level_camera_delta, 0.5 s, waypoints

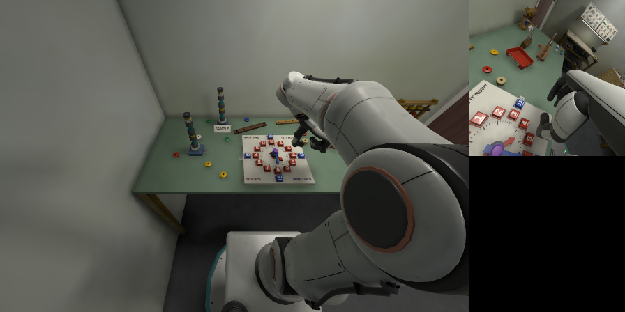R 311 486 454, 0 100 0, 100 0 -8, 20, tips 24 37 155, 24 96 156, 8 61 105, -14 57 94, -30 55 85. Base. Head 0 50. Camera 1410, 0 77 64, 100 0 0

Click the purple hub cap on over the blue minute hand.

R559473471500516500499t500500500i500500500m500500500r500500499l500500500 E501500
